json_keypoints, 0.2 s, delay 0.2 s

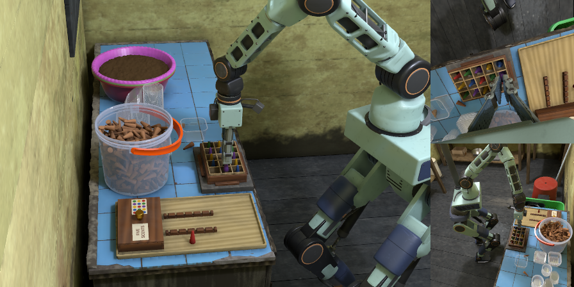R 379 -261 96, 0 0 -100, 37 93 0, 6. Base. Camera 1174 1014 1109, -43 -72 -54, -87 49 3
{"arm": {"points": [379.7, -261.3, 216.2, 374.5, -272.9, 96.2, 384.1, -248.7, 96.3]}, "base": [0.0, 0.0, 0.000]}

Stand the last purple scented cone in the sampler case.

{"arm": {"points": [379.7, -261.3, 192.6, 374.9, -271.8, 72.6, 383.7, -249.6, 72.6]}, "base": [-0.1, 0.0, 0.000]}
